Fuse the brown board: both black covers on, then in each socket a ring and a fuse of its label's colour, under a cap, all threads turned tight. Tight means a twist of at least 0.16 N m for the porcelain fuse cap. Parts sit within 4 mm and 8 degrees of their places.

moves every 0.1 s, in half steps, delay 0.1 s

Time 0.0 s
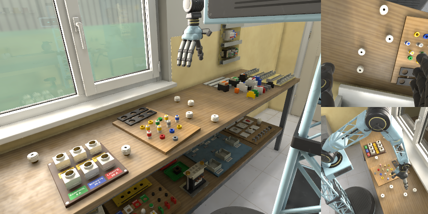C525 R548554522500600500436500423152t500408676i530590678m500590678r470590678e567378482

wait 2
R500498500
Re503500496
Re503502492
Re505504491
Re505504491
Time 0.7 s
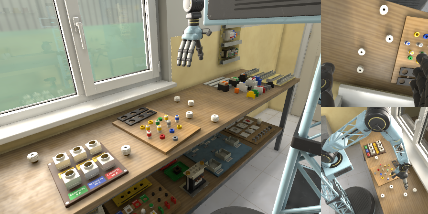C525 R548554522500600500436500423152t500408676i530590678m500590678r470590678e568378482

Re506506489
Re508506487
Re508508485
Re508508483
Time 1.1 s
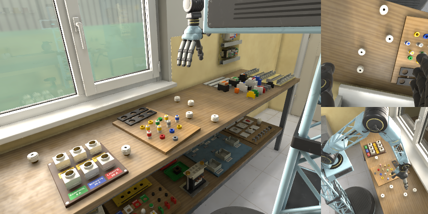C525 R548554521500600500436500423152t500408676i530590678m500590678r470590678e569379479

Re509510481
Re511510479
Re511510479
Re511512477
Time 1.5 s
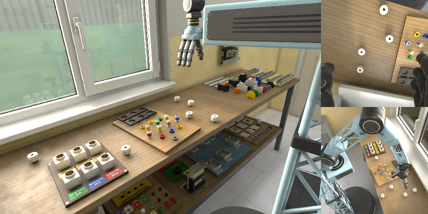C525 R548554521500600501436501423152t500408676i530590678m500590678r470590678e571381475

Re511514475
Re512516473
Re512516471
Re512518471
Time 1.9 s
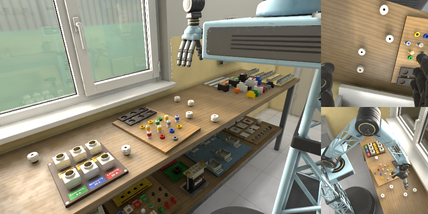C525 R548554522500600501436501423152t500408676i530590678m500590678r470590678e573384470

Re512518471
Re512520473
Re510520473
Re510520473
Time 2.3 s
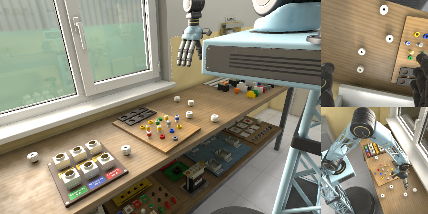C525 R548554521500600501436501423152t500408676i530590678m500590678r470590678e576388464

Re510520473
Re508522473
Re508522473
Re508524473
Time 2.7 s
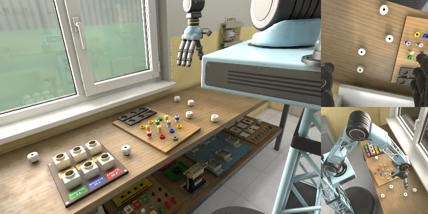C525 R548554521500600501436501423152t500408676i530590678m500590678r470590678e578393456

Re508524473
R498500502e508526473
Re506526473
R500500500e506526473
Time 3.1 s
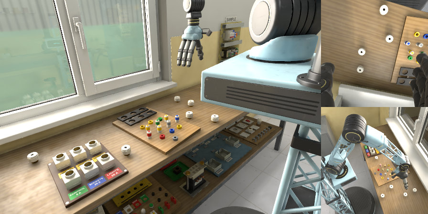C525 R548554522500600501436501423152t500408676i530590678m500590678r470590678e579397452

Re506526473
Re505528474
Re505528474
Re505528474
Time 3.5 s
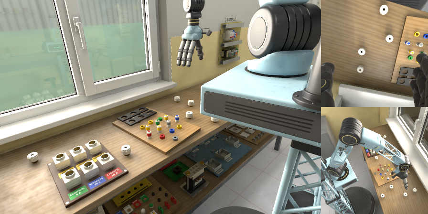C525 R548554521500600501436501423152t500408676i530590678m500590678r470590678e580403446

Re503530476
Re503530476
R500502500e503530478
R500502500e503526480
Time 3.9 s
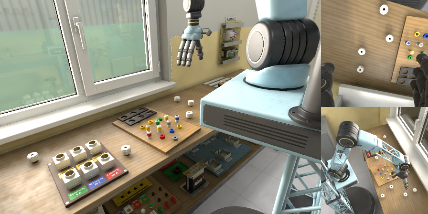C525 R548553521500600501436501423152t500408676i530590678m500590678r470590678e581409440

Re502520484
Re502518488
Re501516490
Re501514490
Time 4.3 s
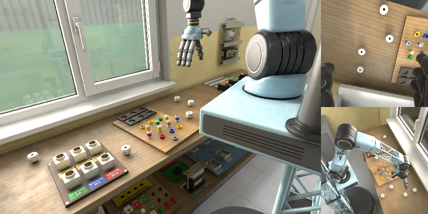C525 R548554521500600501436501423152t500408676i530590678m500590678r470590678e582414436

hold
R500502500e499510496
Re499510496
hold
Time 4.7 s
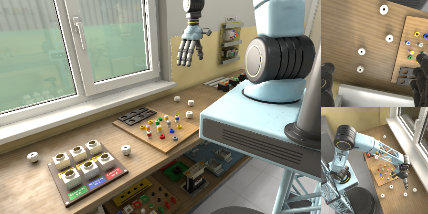C525 R548554522500600501436501423152t500408676i530590678m500590678r470590678e582416435

hold
hold
hold
Rt500498499i500502499m500502499r500502499
Rt500491494i500509495m500509495r500509495
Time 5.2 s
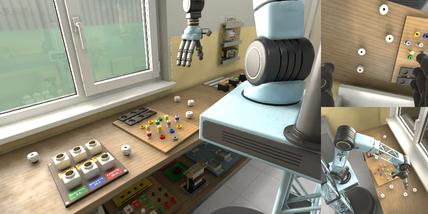C525 R548554522500600500436501423152t500408676i530590678m500590678r470590678e582417434

Rt500481488i500519489m500519489r500519489
Rt500476483i500523486m500523486r500523486
Rt500479484i500521486m500521486r500521486
hold
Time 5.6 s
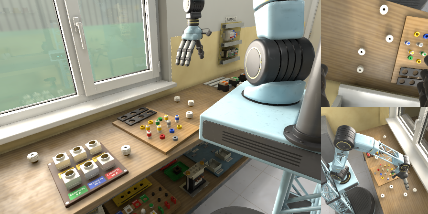C525 R548554521500600500436501423152t500393667i530606669m500606669r470606669e582417434

Ri500506495m500506495r500506495
Rt500497497
hold
R490500497
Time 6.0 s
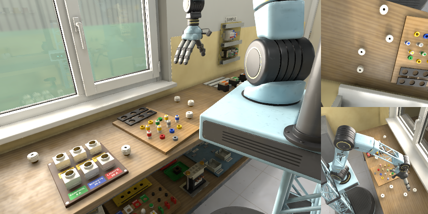C525 R548554521500600500436501423152t500381657i530618660m500618660r470618660e582417434

R475500493500500502500
R450500485
R422500477
R403500471498502500500
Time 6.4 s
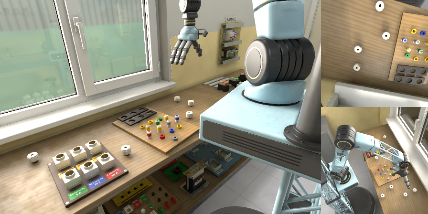C525 R541554519500600500436500423152t500381656i530618660m500618660r470618660e580417434

R393500468
R391500467500502500500
R391498467
R392500465500504500500
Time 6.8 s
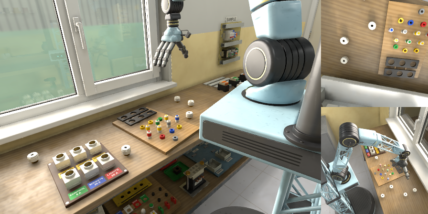C525 R518554513500600500434500424152t500381656i530618660m500618660r470618660e573418435

R393502468
R395510468500502502500
R397522468500502502500
R405544469500504502500
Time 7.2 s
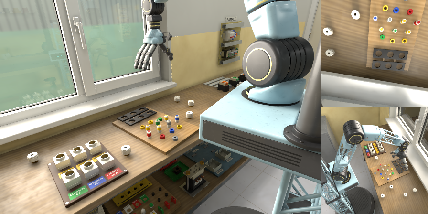C525 R495555506500600500433500426152t500381656i530618660m500618660r470618660e564420438

R417566475
R434584479500502502500
R450596485
R463604489502502500500
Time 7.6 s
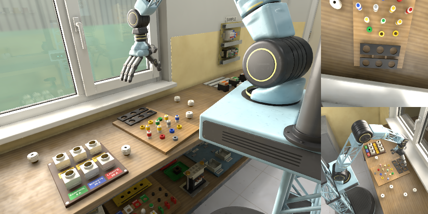C525 R477573500500600499431500428152t500381656i530618660m500618660r470618660e549430448

R475610493502504500500
R483610494
R492606497
R498590500
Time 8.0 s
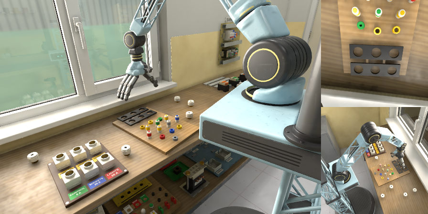C525 R473593499501600500430500429152t500381656i530618660m500618660r470618660e539438455

R500566500500502502500
R500538500
hold
hold
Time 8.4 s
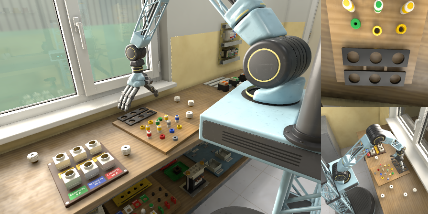C525 R472606499500600499429499430152t500381656i530618660m500618660r470618660e533446461

R502498500
hold
hold
R496512499502498500500
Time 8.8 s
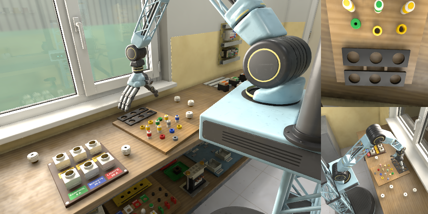C525 R473606499500600499429499430152t500381656i530618660m500618660r470618660e533446461

R492528499
R492550499500498500500
R494568497500498500500
R496576499
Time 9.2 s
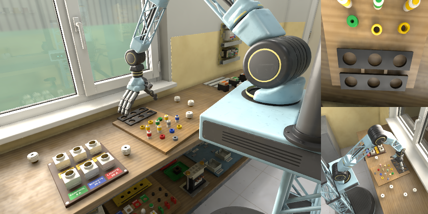C525 R471613499500600500430500429152t500381656i530618660m500618660r470618660e530450463

R496572499
R500556500
R502536498
R500516498
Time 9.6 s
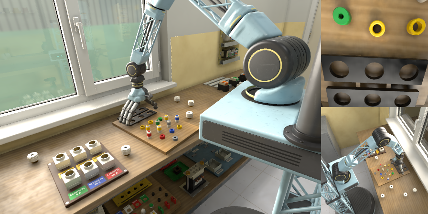C525 R471627499500600500430500428152t500381656i530618660m500618660r470618660e524459468

hold
R500500500
hold
Rt500502502i500498501m500498501r500498501
Rt500506505i500494503m500494503r500494503
Rt500509508i500491505m500491505r500491505
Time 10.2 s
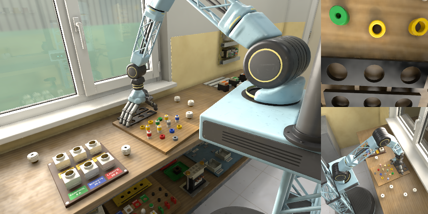C525 R471628498500600500430500428152t500381657i530617661m500617661r470617661e523461468

Rt500511509i500489507m500489507r500489507
Rt500505504i500497502m500497502r500497502
Rt500503502i500498501m500498501r500498501
Rt500507504i500497501m500497501r500498501
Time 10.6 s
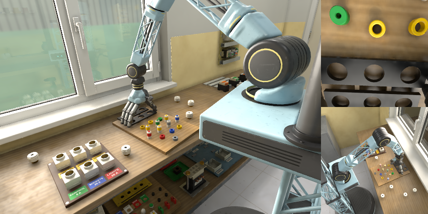C525 R471628498500600500430500428152t500388663i530610665m500610665r470609665e523460468

Rt500512507i500494503m500494503r500494503
hold
Ri500494503m500494503r500494503
Rm500494504
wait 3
R500500500
R500486500
R498468500
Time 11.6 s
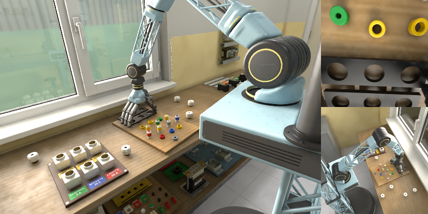C525 R471628498500600500430500428152t500389664i530609665m500609666r470608666e523460468

R495440493
R488424484
R467434457500502500500
R445458430
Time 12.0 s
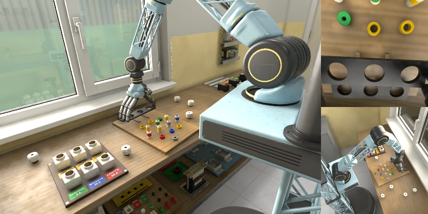C525 R469617497499600500430500428152t500389664i530608665m500609666r470608666e527453464

R433478414500502498500
R431490412498504498500
R433496412498504500500
R431500412500504500500
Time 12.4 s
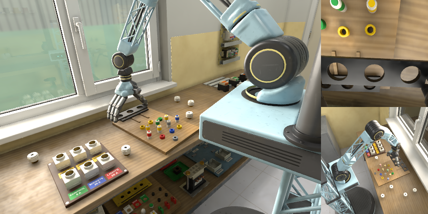C525 R456611480500600500429500430152t500389664i530608665m500609666r470608666e520449453

R431500412500504500500
R431498412500504500500
R433500412500504500500
R433500412500504502500
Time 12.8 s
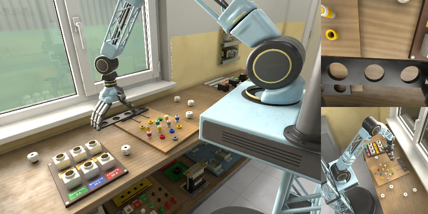C525 R442611462500600500426500432152t500389664i530608665m500609666r470608666e509450442

R433500412500504502500
R433498414500504500500
R431498412500504500500
R431500412t500510506i500494504m500495503
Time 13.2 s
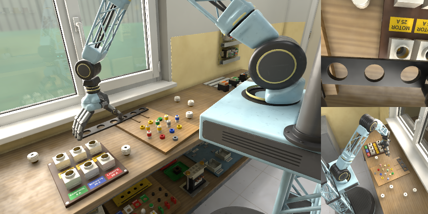C525 R427611443500600500424500435152t500389664i530608665m500609666r470608666e500453431

R435502415498502502500
R440500421498502502500
R454500439500502500500i500493504m500494503r500493504
R469500460
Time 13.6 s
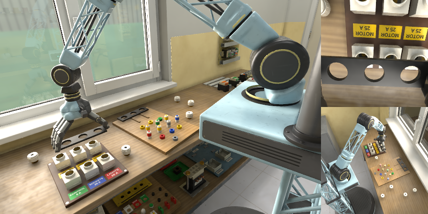C525 R413611425500600500423500437152t500389664i530608666m500609666r470608666e492458421

R484498482500500502500
hold
R502500500
hold
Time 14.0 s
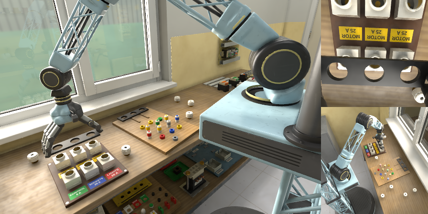C525 R409611419500600500422500437152t500389664i530608666m500608666r470608666e489459417

R500500500
hold
R500498502
hold
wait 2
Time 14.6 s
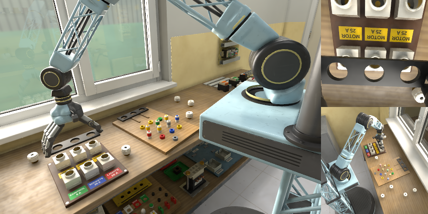C525 R408611419500600500422500437152t500389664i530608666m500608666r470608666e489459418

R500510498
R501522496
R501534496
R500538498
R500532500
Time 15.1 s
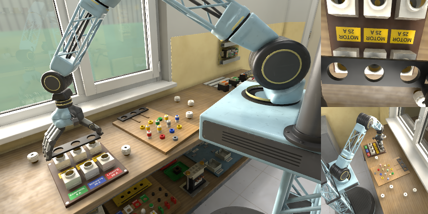C525 R408616419500600500422500437152t500389664i530608666m500608666r470608666e487462418

R500522500
R500516500
R500514500
R500510500
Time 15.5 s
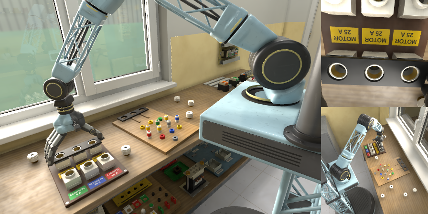C525 R408621419500600500422500437152t500389664i530608666m500608666r470607666e485466418

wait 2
Rt500505504i500497502m500498502r500497502
R502498500t500501500i500500501m500500501r500500501
Rt500500499i500501499m500501499r500501499
Rt500499499
